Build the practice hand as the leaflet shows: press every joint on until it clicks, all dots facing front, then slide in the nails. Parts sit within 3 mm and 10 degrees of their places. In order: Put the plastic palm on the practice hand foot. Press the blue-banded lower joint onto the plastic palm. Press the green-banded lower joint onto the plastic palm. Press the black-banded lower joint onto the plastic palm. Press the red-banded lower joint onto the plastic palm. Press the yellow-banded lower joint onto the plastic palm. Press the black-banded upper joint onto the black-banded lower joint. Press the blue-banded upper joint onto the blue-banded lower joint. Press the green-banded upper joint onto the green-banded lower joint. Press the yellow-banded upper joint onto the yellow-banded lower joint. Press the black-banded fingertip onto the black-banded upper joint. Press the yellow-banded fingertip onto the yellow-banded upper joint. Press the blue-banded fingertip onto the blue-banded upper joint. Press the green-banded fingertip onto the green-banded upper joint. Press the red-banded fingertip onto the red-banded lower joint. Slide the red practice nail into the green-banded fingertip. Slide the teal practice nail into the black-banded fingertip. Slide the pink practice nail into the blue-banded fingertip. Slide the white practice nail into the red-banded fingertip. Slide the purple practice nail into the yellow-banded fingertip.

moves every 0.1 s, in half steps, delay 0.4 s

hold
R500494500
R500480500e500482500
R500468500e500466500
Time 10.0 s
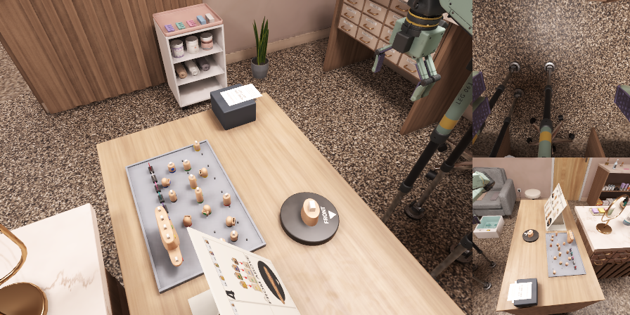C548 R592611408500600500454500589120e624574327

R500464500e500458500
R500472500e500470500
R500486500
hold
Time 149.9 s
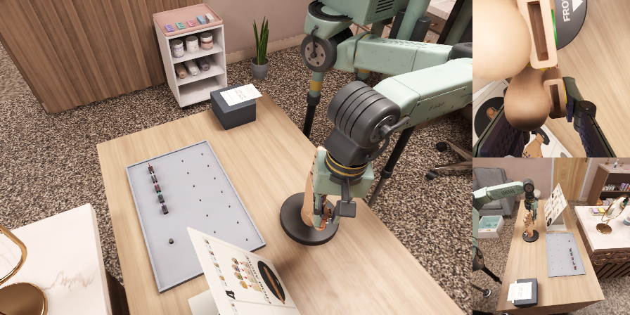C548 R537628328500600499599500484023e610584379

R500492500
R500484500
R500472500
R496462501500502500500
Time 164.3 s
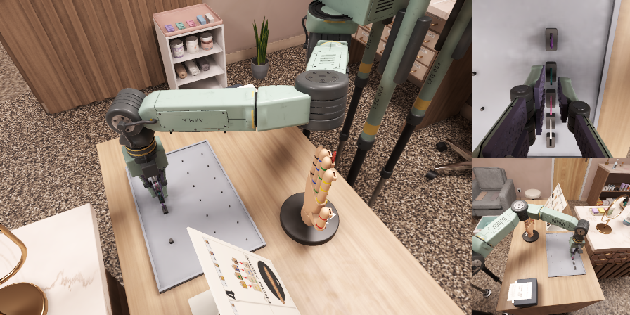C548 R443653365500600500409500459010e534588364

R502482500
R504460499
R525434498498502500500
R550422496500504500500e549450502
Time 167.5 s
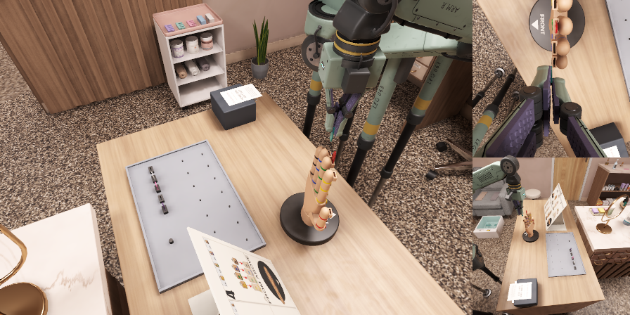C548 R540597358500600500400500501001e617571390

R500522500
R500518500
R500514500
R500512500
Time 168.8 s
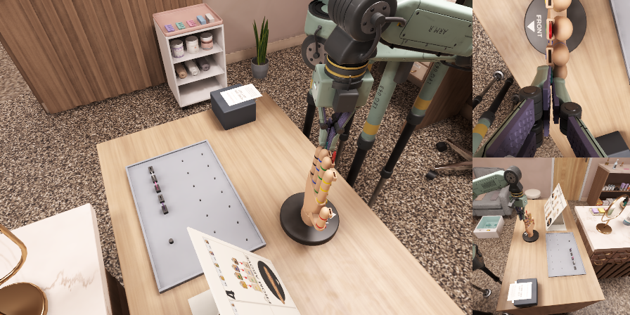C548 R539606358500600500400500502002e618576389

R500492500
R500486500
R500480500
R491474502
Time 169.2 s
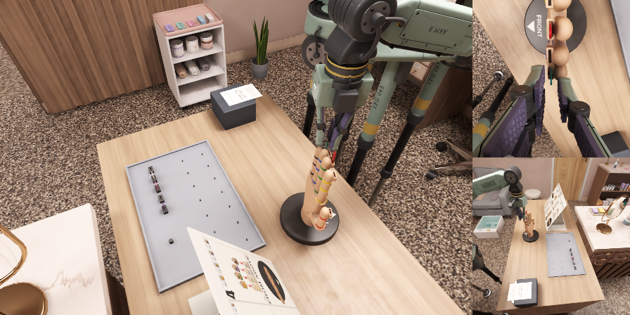C548 R539606358500600500400500502013e618576389

R476468505500498500500
R451480507500494500500e461482476
R425506511500492500500
R406532514500490500500
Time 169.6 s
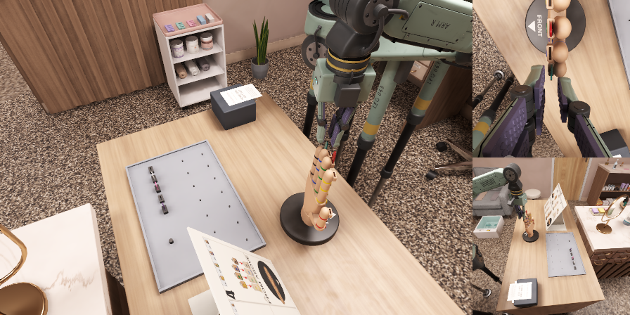C548 R538602358500600500400500502013e617574389

R399542517500488500500e429498452
R402544515500488500500e429504454
R402546515500488502500
R402546515500486502500
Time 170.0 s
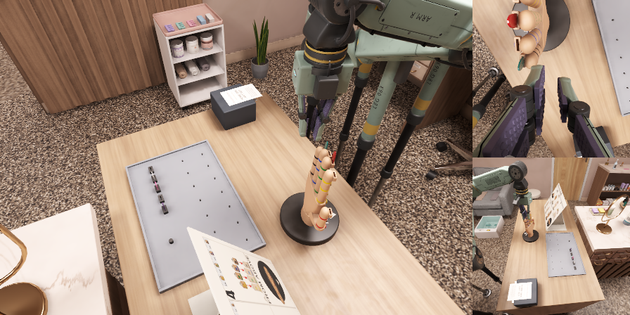C548 R525602360500600500400500496013e607571383

R399546517500486502500
R400546515500486502500
R400546515500486502500
R400546515500486502500e408516472
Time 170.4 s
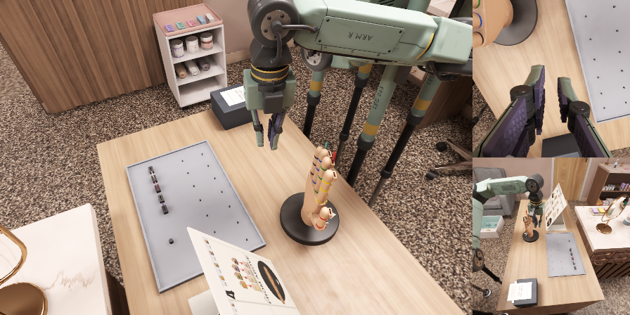C548 R505611363501600500401501488013e592570374

R400546515500486502500e405536469
R399548517500486502500e403536475
R400548515500486502500
R400546515498486501500
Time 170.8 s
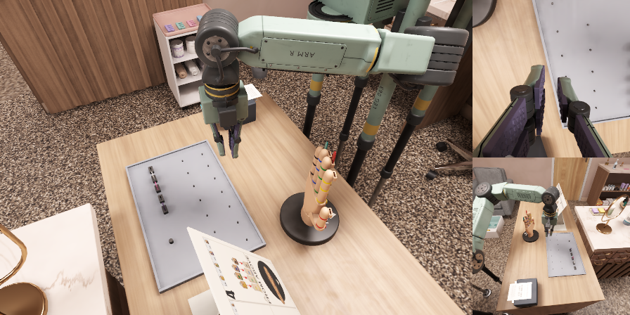C548 R484620366501600500402501478013e573571368

R400546515498486501500
R402546515500488502500
R404544514500490502500
R415544512500492502500
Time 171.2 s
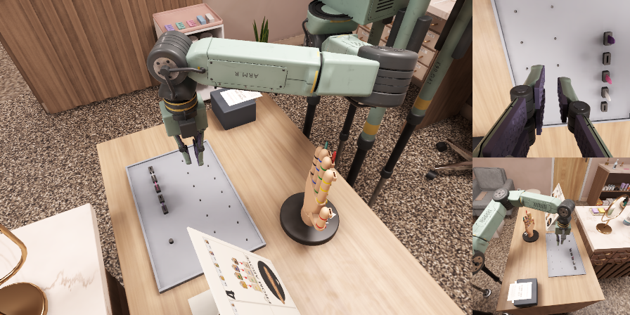C548 R464630370501600500405501468013e553577364

R438540510500494502500
R466530504500496502500
R485516501
hold
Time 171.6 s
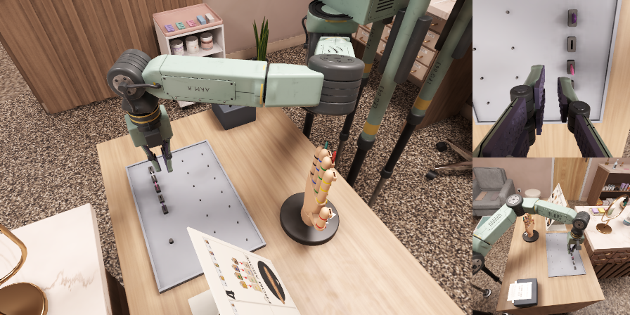C548 R444639373501600500408501461013e534581366

hold
hold
hold
R500518498
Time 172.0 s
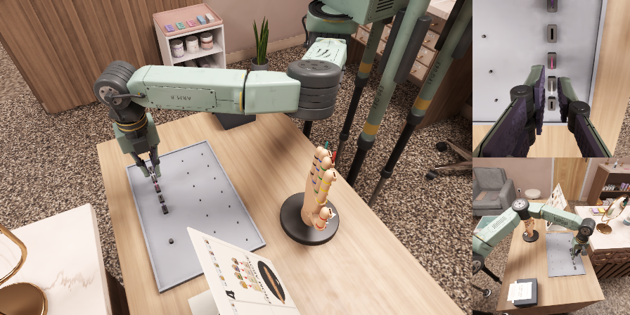C548 R440643373501600500408500460013e530584367

R501538496
R501548496
R500540500
R501526502
R500514500
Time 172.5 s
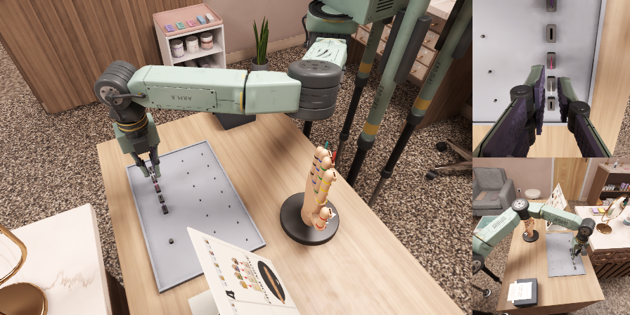C548 R440645373500600500408500460013e530585366

hold
hold
hold
R500500500500500502487
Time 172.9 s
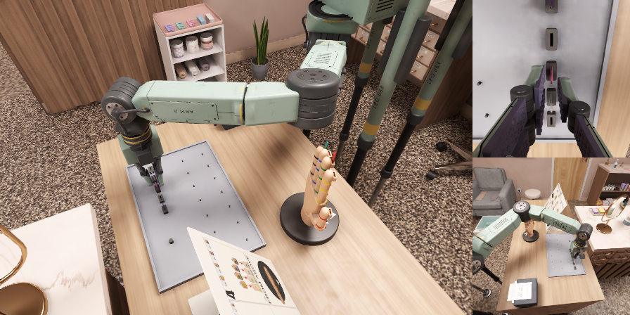C548 R440652373500600500408500460013e530588366

hold
hold
hold
hold
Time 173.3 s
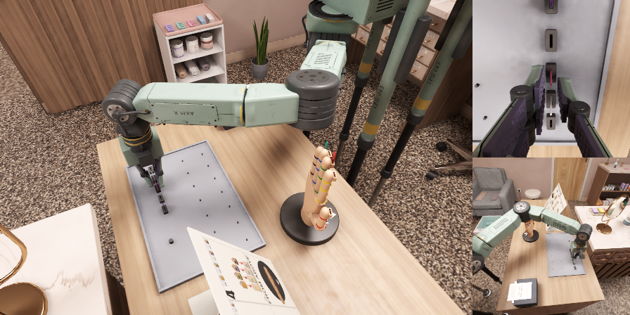C548 R440653373500600500408500460012e530588366

hold
hold
hold
hold
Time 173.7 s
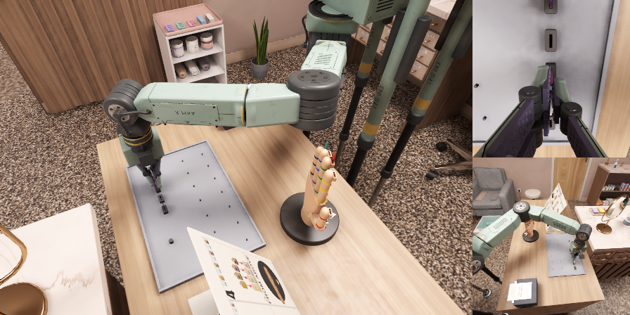C548 R440653373499600500408499460001e530588366

hold
R500482500
R502460500
R513430497
R528412494500502498500
R552408488500504498500
R572418484500508498500
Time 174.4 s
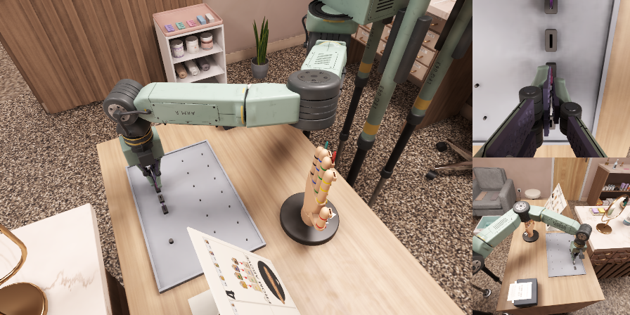C548 R440651373499600500408499460001e531587366

R587432480500510500500
R595442480500512500500
R604450478500512498500
R604454478500512498500
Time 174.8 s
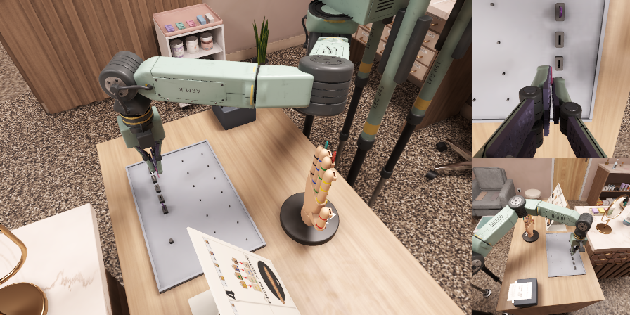C548 R447634371500600499408499462001e540578366

R604456478502514499500
R604456478500514498500
R602458477501514496500
R605456476500514498500
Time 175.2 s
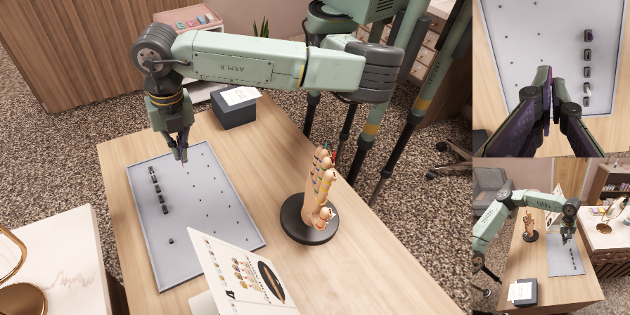C548 R467622367499600499405499469001e560573365

R605454476502516499500
R605456476500516498500
R605456476500514498500
R604456478500514498500
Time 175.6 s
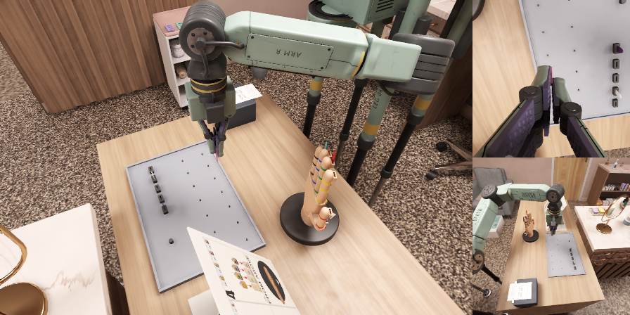C548 R485614363499600499403499477001e574572367

R604456478500514498500e572486544
R603458475500512498500e571474554
R600456477500510498500e563482548
R598458478500510498500e553498537
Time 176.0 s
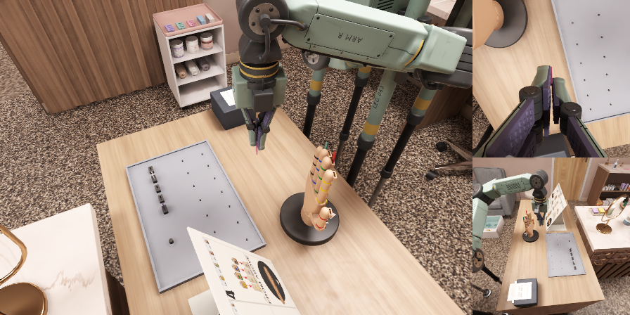C548 R510603358499600499401499489001e596574374

R580474482500508498500e542508529
R557492487500506498500e533500526
R526500494e517494516
R509500498e506494508
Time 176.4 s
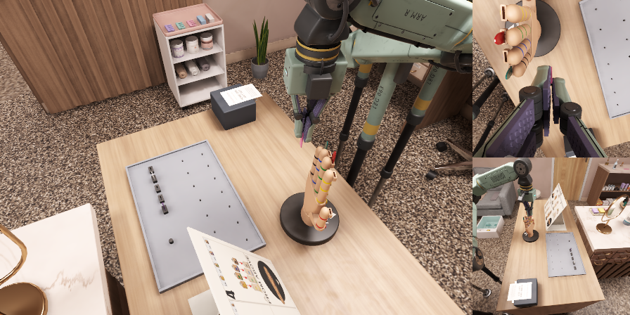C548 R530594354499600499400499497001e609571384

Re501500502
hold
R500502500
R496508501
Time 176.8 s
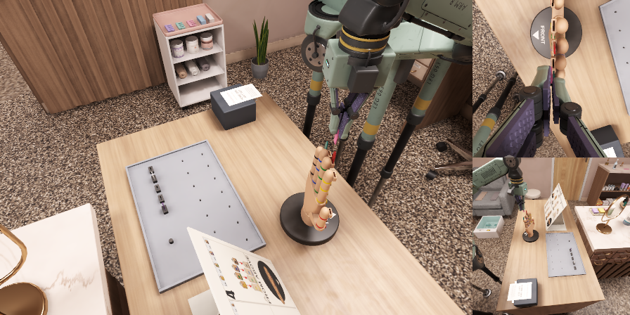C548 R540592352500600500400500501001e613571387

R491514502
R493520502
R498524501
R500526500e509506504
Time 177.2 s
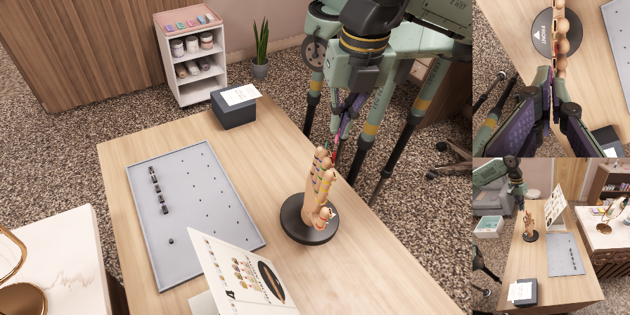C548 R540592351500600500400500501001e613571387

R500524500e510500509
R500520500e508498508
R500518500e507502506
R500514500e505498505
